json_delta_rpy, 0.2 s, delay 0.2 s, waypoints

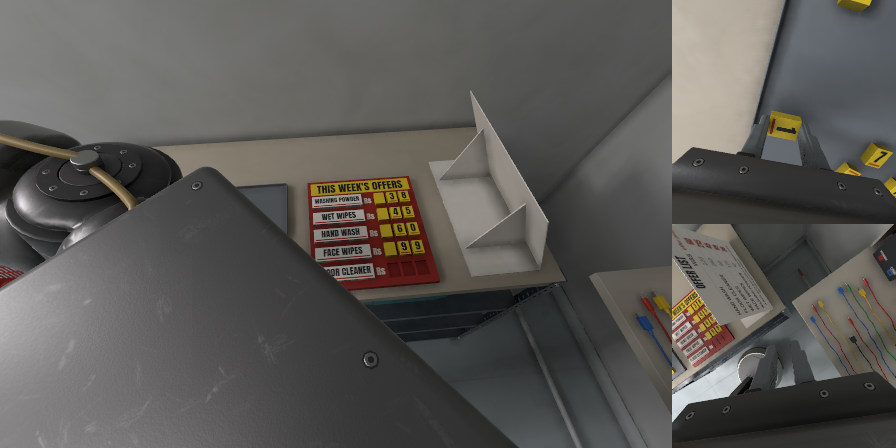R 624 -273 471, 23 18 -96, 47 -88 -6, 20. L 5 653 50, 0 0 -100, 82 -58 0, 39. Base. Head 44 58. Camera 100 49 720, 38 37 -85, 70 -72 0

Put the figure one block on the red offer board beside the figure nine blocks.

{"right": {"position": {"x": 0.4, "y": -0.7, "z": 0.0}, "rotation": {"roll": 0.0, "pitch": 0.2, "yaw": -0.1}}, "left": {"position": {"x": 59.2, "y": -69.8, "z": 25.2}, "rotation": {"roll": 0.2, "pitch": 0.0, "yaw": 11.9}, "grip": 0.28}, "base": {"forward": 0.0, "left": 0.1, "turn_left": -0.1}, "head": {"pan": -0.1, "tilt": 0.0}}
